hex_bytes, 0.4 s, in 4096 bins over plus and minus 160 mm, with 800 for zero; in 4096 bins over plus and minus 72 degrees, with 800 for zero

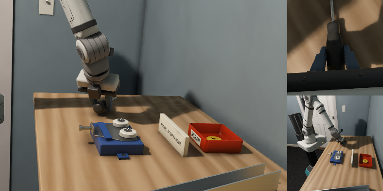R -92 322 1126, 11 84 53, 98 0 -22, 33. Base. Camera 344, 2 24 97, 100 -10 0

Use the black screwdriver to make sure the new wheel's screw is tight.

7DC7F983D800800800FFF800800800
